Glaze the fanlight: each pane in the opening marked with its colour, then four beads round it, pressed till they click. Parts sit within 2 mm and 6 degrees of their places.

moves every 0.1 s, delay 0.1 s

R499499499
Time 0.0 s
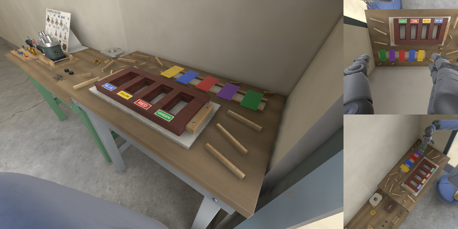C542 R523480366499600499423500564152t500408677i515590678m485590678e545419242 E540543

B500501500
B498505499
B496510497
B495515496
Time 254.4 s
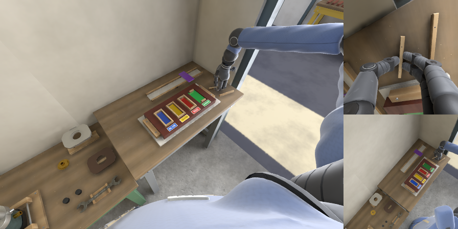C552 R581678449497599511524512404005t500486676i515514677m485513677e646551359 E487553

R499470496501502500500
R496462493500506500500
R486464487500516500500
R474471481500526500500
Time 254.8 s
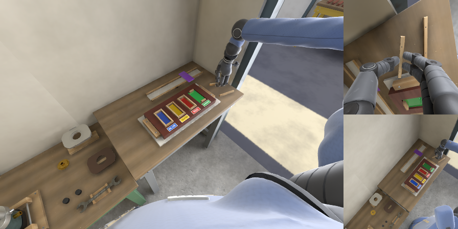C552 R580666447498599513517513402005t500486676i515514677m485513677e648547357 E487553

R467482477499532500500
R464491476499534500500
R463496474499535500500
R462496474499535500500
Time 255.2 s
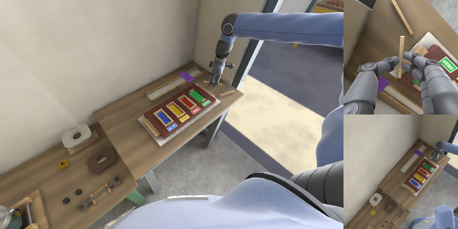C552 R564659436504599512464513408005t500486676i515514677m485513677e643547361 E487553

R462497474499535500500e476503519
R464499475499532500500e475497518
R469503478499523500500
R478506484499514500500
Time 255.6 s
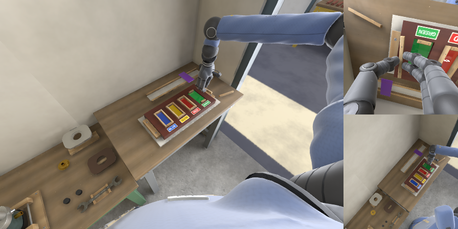C552 R551661426509599509429512430005t500486676i515514677m485513677e636548367 E487553

R489508491
R497508496
R499504499500500501500
Re493474504
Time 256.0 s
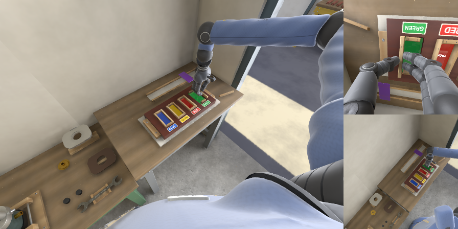C552 R547664423509599507424512436005t500486676i515514677m485513677e632550370 E487553

hold
Re492473504
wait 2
R499500498501500501500e503499499
R498502498503499503500e508497496
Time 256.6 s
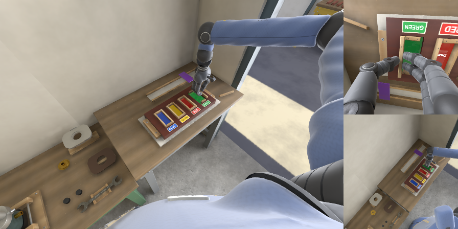C552 R547664423508599508424511436005t500486676i515514677m485513677e632550369 E487553

R499503498504499503500
R500505498503500502500e507498496
R499506498e503500499
R498503499e501502500
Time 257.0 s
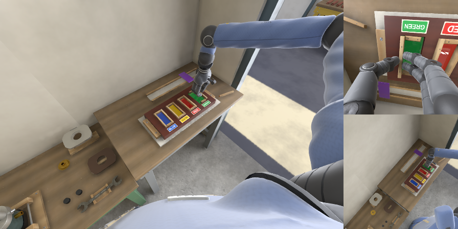C552 R547667423505599512424511436005t500486676i515514677m485513677e634549368 E487553

R500502497e501504500
R500500497499500500500e500501501
R499500498497500498500e493496505
R498500499496500497500e486493509
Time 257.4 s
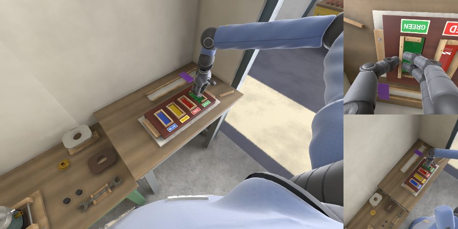C552 R547668423505599511424511436005t500486676i515514677m485513677e634549368 E487553

R498500500497500497500e487493508
R499499500498500498500e490491506
hold
hold
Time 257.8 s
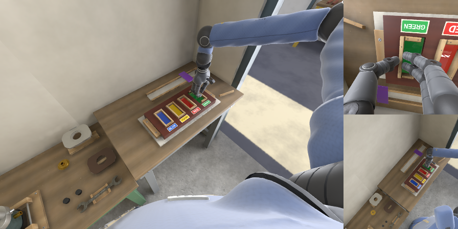C553 R547668423509599507424511436005t500486676i515513677m485513677e629544371 E487553

hold
hold
Rt500506498i500495499m500495499
Rt500502499i500498499m500498499
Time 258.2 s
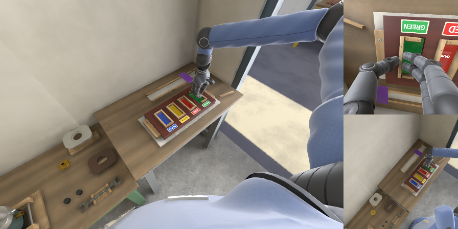C552 R547669423509599507424511436005t500486676i515514677m485513678e629544371 E487553

Rt500499500i500501500m500501500
Rt500498500i500502500m500502500
Rt500498500
hold
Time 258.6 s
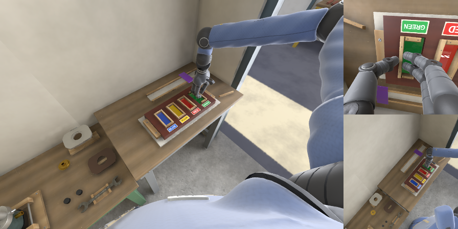C552 R547669423509599507424511436009t500484676i515515678m485515678e629544371 E487553

hold
R499496499498500502500
R500494499496500505500
R500494499496501506500t500499500m500501500
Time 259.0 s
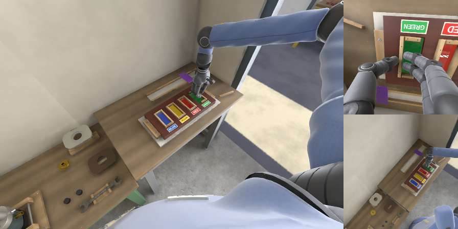C552 R547669423507600505424508436010t500483676i515516678m485516678e629545371 E487553

R500495499497501506500i500501500
R499496499498500504500t500498500m500502500
R499498498499500501500
Ri500501500
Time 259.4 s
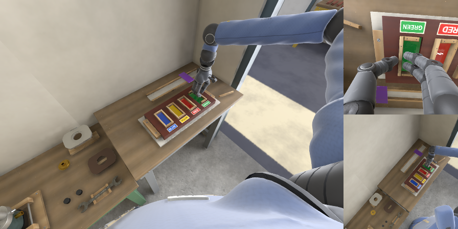C552 R547667423500600500423500436012t500482676i515516678m485517678e633545368 E487553

hold
R500498499
hold
hold
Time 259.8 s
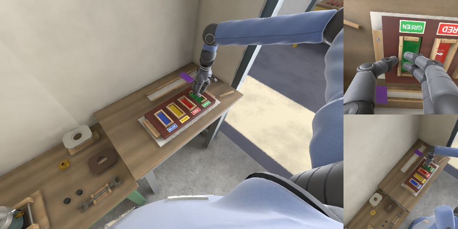C552 R547667423500600500423500436014t500481676i515517678m485518678e633545368 E487553

R500499498
hold
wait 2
Rt500504500i500496500m500496500
hold
